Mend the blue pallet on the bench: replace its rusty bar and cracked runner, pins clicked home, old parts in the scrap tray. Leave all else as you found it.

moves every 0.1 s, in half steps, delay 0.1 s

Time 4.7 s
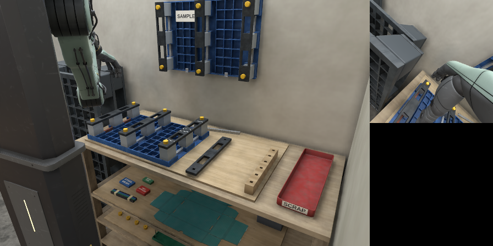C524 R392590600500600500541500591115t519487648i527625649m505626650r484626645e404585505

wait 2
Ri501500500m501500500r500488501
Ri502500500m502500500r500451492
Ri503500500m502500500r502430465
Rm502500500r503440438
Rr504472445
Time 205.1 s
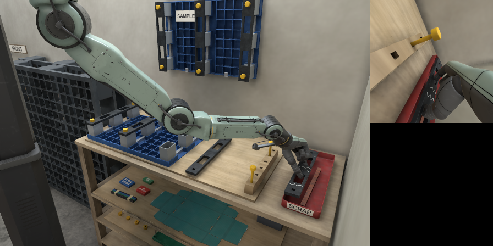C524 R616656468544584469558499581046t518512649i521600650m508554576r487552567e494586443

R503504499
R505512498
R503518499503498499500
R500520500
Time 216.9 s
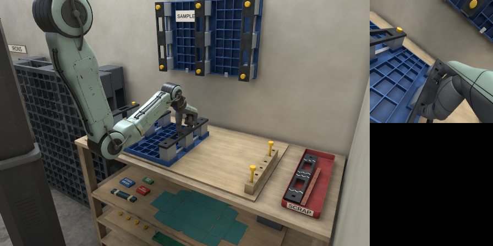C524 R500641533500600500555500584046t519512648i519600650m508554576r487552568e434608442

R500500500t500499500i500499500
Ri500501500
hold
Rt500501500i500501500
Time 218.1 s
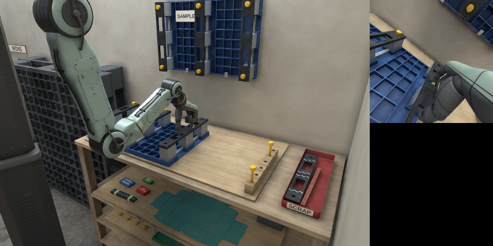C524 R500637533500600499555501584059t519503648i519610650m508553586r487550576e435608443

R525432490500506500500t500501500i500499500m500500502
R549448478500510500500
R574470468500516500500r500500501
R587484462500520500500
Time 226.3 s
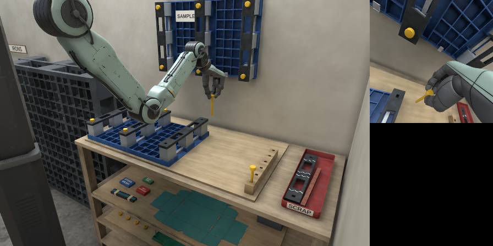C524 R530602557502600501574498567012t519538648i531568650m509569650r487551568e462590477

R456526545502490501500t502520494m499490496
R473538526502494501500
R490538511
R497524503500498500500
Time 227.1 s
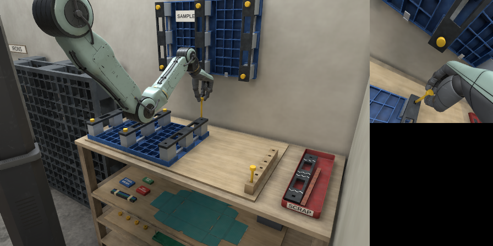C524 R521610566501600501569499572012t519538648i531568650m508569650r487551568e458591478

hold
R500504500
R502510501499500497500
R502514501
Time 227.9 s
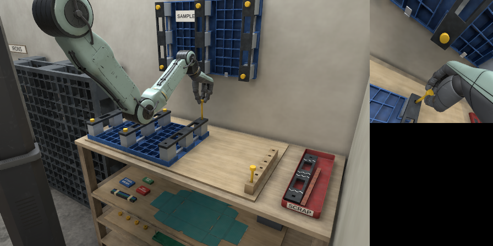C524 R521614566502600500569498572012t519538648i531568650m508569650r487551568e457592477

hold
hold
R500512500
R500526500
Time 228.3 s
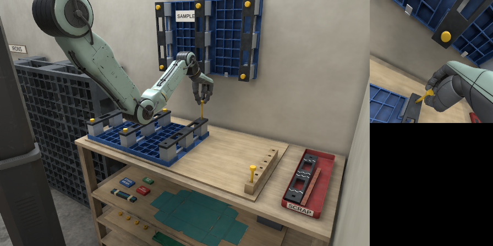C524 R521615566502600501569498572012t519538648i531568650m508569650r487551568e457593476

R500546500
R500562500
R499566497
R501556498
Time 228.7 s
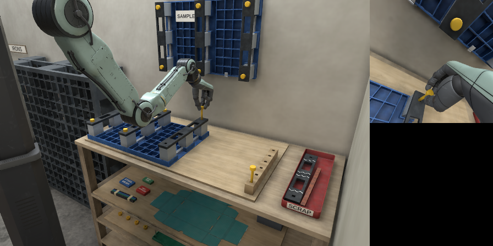C524 R521624566502600500569498572012t519538648i531568650m508569650r487551568e455594474

R500542500
R500530500
R500524500
R500522500
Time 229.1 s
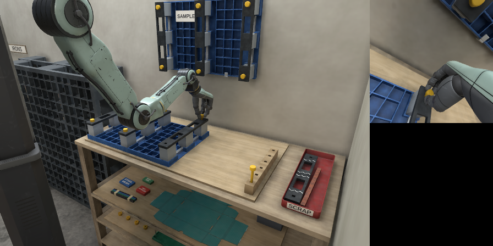C524 R521634566502600501569498572012t519538648i531568650m508569650r487551568e454596472

hold
R499510497
hold
hold
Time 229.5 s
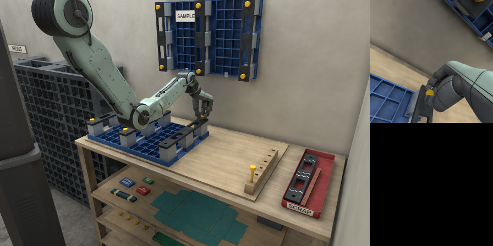C524 R521636566502600501569498572011t519538648i531568650m508569650r487551568e454596472

Rt501514496i498492497m500492496
R500512500t500505499i499497499m500497499
Rt500499500i500501500m500501500
hold
Rt500499500i500501500m500501500
Rt500499500i500501500m500501500
R499510497t500496500i500503500m500503500
R499504497t500492501i500509500m500509500r500499503
R501480498t500486500i500515499m500514499r500498507
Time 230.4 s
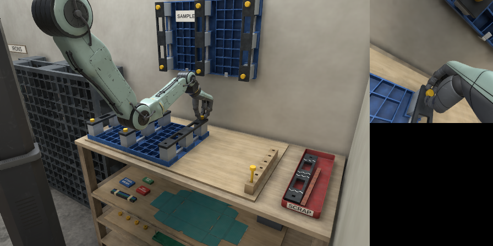C524 R521636566502600501569498572017t519536648i531571650m508573650r487551568e454596472

R505454504t500482501i499518499m500514500r500497508
R524458526499500502500i500513500m500511500r500498507
R540482542499500504500m500508500r500499505
R531504533t500499500m500504500
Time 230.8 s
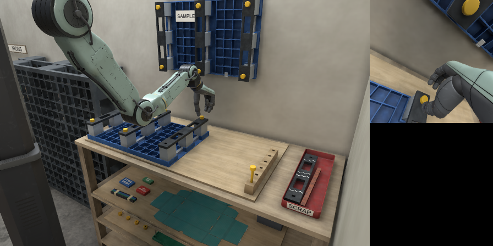C524 R525629569501600500569499572052t519519649i531590650m508589650r487548577e456593475

R512516513t500502500r500500502
R500522500
R497524497502500501500
R497534497
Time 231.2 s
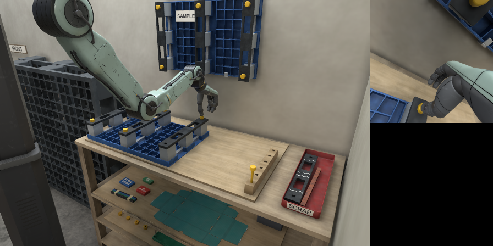C524 R527632572500600500569500572053t519519649i531591650m508592650r487548579e460589479

R501538498t500502500
R503512499
R501490498
R500472500
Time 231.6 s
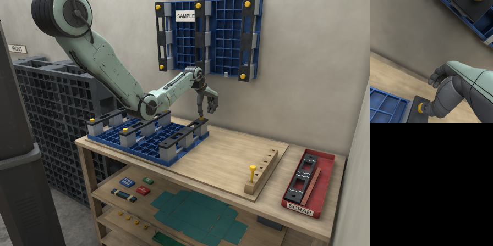C524 R527633572499600499569501572052t519520648i531591650m508592650r487548579e460589480

R498464499
R499476497t500499500
R501490498
hold
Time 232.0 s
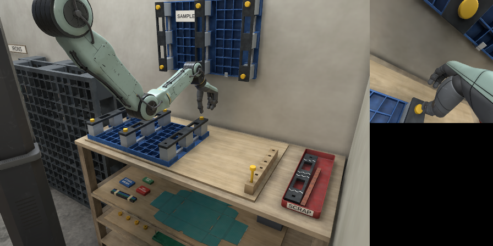C524 R527627572500600500569500572051t519521648i531591650m508592650r487548579e460589480

hold
hold
hold
R498486499t500502500i500499500m500499500
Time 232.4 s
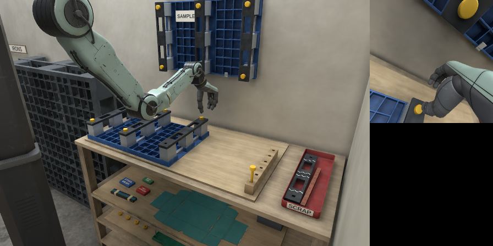C524 R527627572500600500569500572052t519520648i531591650m508592650r487548579e460589480

R501474496t500503500i500498500
R505460481500504500500t500501500i500499500
R511454459500506500500t500503500i500498500m500499500
R519468432500510500500t500499500i500501500
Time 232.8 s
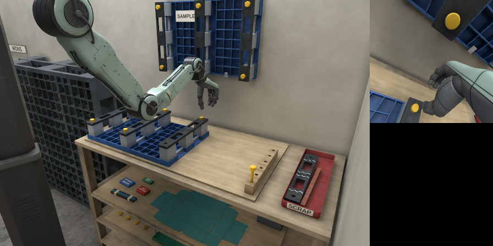C524 R529619568500600501571499570049t520523648i531590650m508591650r487548579e461590478

R524490411500514500500
R526502401497516501500t500499500i500501500
R526504401497516501500
R527506399499516502500
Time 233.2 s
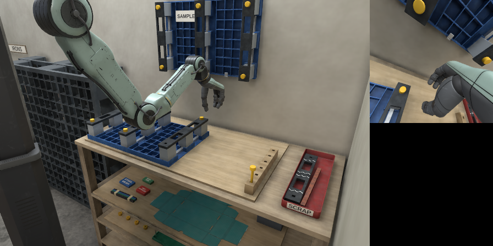C524 R533618550500600500578500563049t519522649i531590650m508590650r487548579e460594470

R527506399500516500500
R527506399498516499500
R527506399497518501500
R527506399497518501500
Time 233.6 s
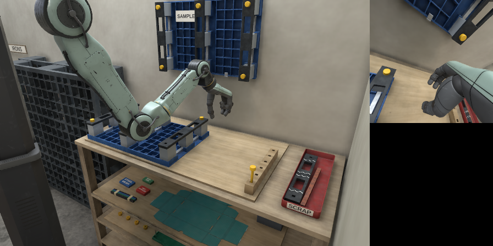C524 R540619524500600501586500551049t519522649i531590650m508590650r487548579e457601457

R527504399498516499500
R527504399498516499500
R527504399498516499500
R526506401499516502500
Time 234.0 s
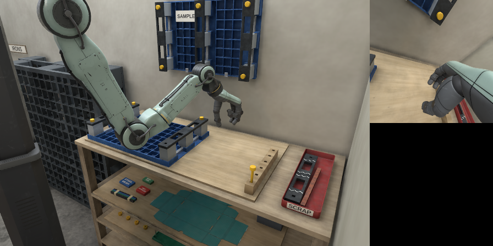C524 R546620502501600501592499540049t519522649i531590650m508590650r487548579e454603448

R526506401499516502500
R528504402498516499500
R528502402498516499500
R526504401498516499500
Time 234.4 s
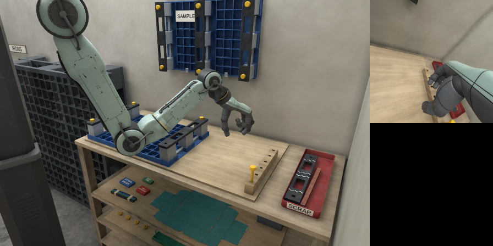C524 R552621480500600501596500528049t519522649i531590650m508590650r487548579e453605441

R526506401498516499500
R526504401498516499500
R525506403498516499500
R523522415498514499500
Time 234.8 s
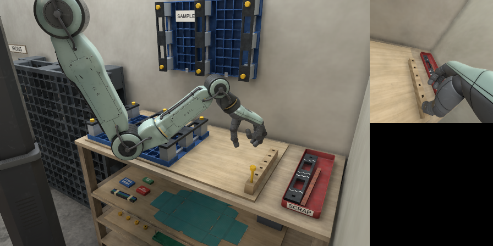C524 R558622457500600501599500516049t519522649i531590650m508590650r487548579e454605435

R519538432498512499500
R511544459500508500500
R504542484
R501526498
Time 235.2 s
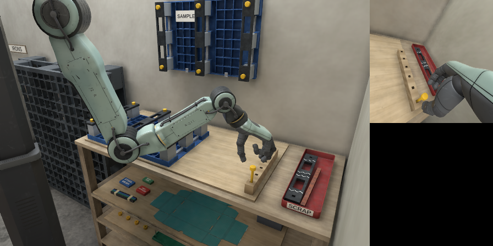C524 R561630447500600501599500510049t519522649i531590650m508590650r487548579e452605433

R500510500498500499500
hold
hold
hold
R501512503t500503500i500497500m500497500
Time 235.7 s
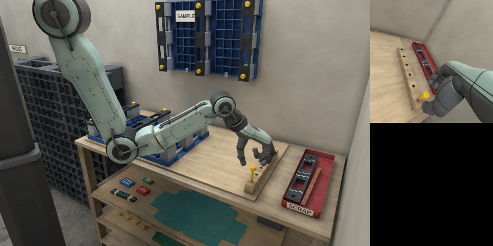C524 R561632447500600500599500510049t519522649i531590650m508590650r487548579e451606433

R501524503t500507500i500493500m500494500
R502528501t500510500i500490500m500491500
R502522501t500511500i500489500m500489500
R500514500t500510500i500489500m500489500
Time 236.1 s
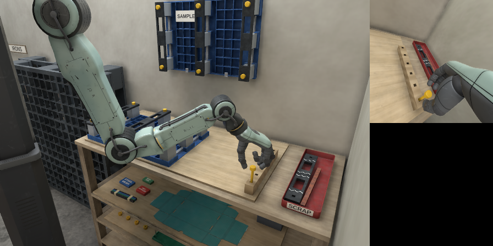C524 R561637447500600500599500511034t520530649i531582650m508583650r487548579e450606433

Rt500510500i500489500m500489500
Rt500509500i500495500m500495500
Rt500503500i500495500m500495500
Rt501511496i499494498m500494497r500501499
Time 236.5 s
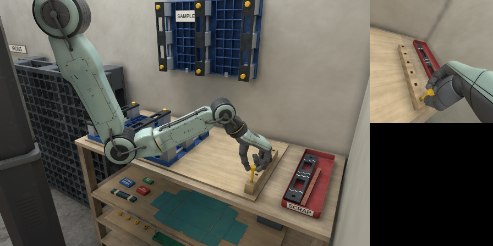C524 R561638447500600500599500510015t520538649i531572650m508573650r487548579e450606433

R500498500t502523491i497488495m499488494r500500497
R500488500t503529488i497487494m499487493r500500496
R500472500t503526489
R500448500t502523491i498488496m500489495r500500497
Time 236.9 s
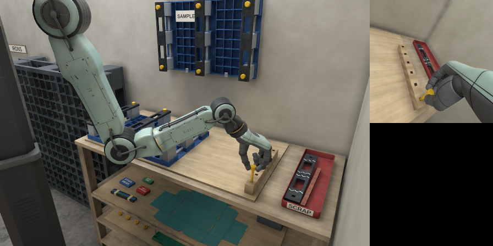C524 R561636447500600500599500510011t520541648i531571649m507571649r487548576e450606433

R497428501t501519493i498490496m500491495r500500497
R492418505500496500500t501521492i498488496m500490495r500500497
R480422514500490500500t502524490i498487495m500488494r500501497
R461444526499480502500t502528489i497485495m500486494r500501497
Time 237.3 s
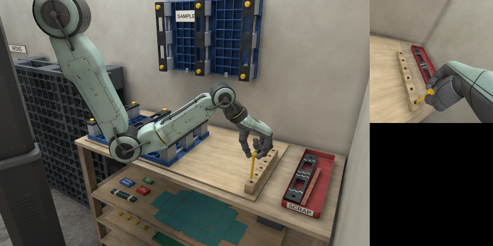C524 R560623448501600500599499512011t520541648i531571649m507571649r487548573e454605433

R441472538499472502500t502530488i497484494m500485493r500501497
R430486545500466500500r500501497
R425490547502464501500t502529488r500501498
R424492549501464503500
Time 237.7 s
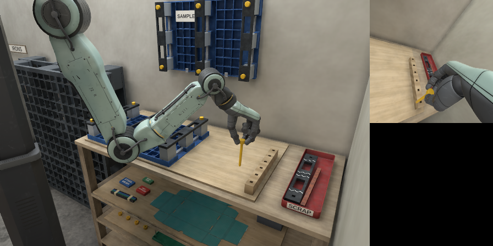C524 R547614457502600500594499534011t520541648i531571650m509572649r487550569e448607433

R424494549499462502500t502527489i497486494m499486493r500502499
R424494549499462502500
R424492549501464503500t502526490i497487495m499487494
R424492549502462501500
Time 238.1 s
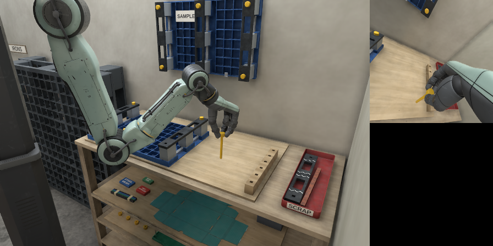C524 R530612467501600499581499558011t520541648i531571649m509572649r487552567e440608434

R424492549502462501500
R424492549501462503500
R424492549501462503500
R424492549501464503500
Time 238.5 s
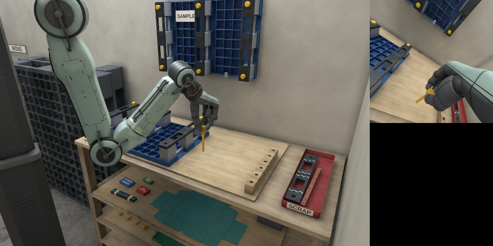C524 R515610476502600500564499577011t520541648i531571649m509572649r487552567e436609434

R424492551501464503500
R422492550501462503500
R423492548501462503500
R424492549502464501500
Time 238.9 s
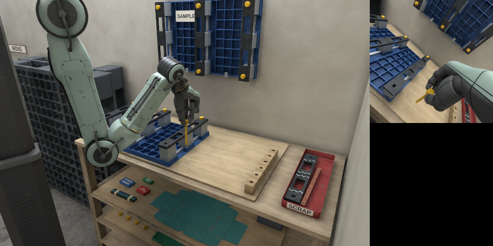C524 R498608487501600500541499591011t520541648i531571649m509572649r487552567e432609434

R427492548502464501500
R438496541501468503500
R449500534503474503500
R466516522503482503500
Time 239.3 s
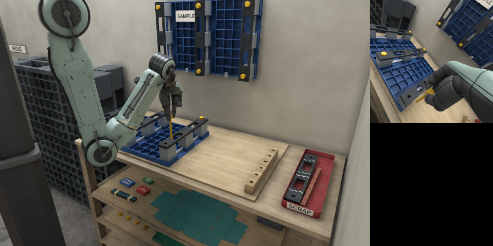C524 R483606497502600501516499599011t520541648i531571649m509572649r487552567e430609434

R481528510
R492522505t501523491i498488495m499488494
R499508502500498500500t500517494i498491497m499491496
R500502500
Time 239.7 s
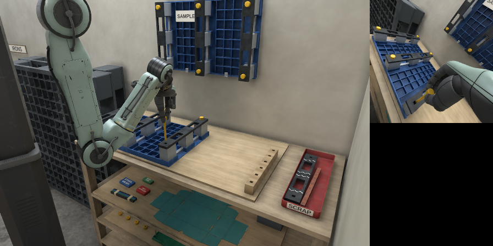C524 R478610500500600502508498600011t520541648i531571649m508572649r487552567e427609432

Rt500518494m499490496
Ri498490497
Rt500519493
R500502500i498490496m500490495
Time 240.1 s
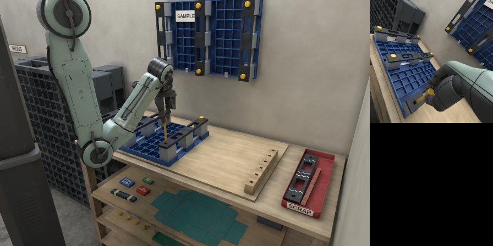C524 R478610500500600501507499600012t520540648i531571650m508571649r487552567e427609432

R500506500502500501500
R501510498
R501512498t501521493
R501514498
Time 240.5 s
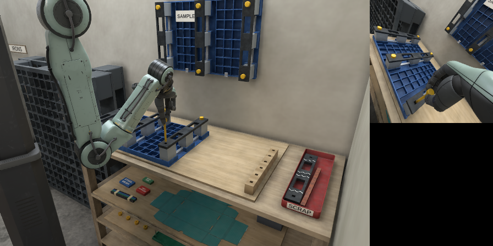C524 R478612500500600502507498600012t520540648i531571649m508571649r487552567e425609431

R500514500
R502510501t501522492i498489496m499489495
R500506500
hold
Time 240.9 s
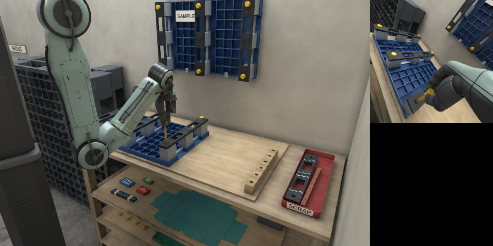C524 R478615500500600502507498600011t519541648i531571649m507571649r487552567e424609430

hold
hold
R500512500
R500526500
R500546500
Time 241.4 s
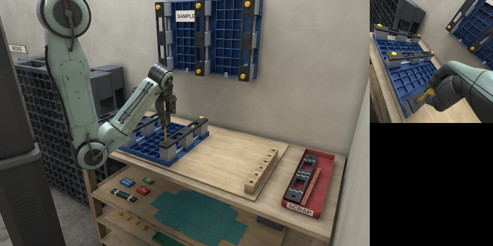C524 R478617500500600502507498600011t519541648i531571649m507571649r487552567e422609429

R500562500
R500564500t501523492m500488495
R500556500t502527489i498487495m500486493
R500542500t502530488i497485495m500485493
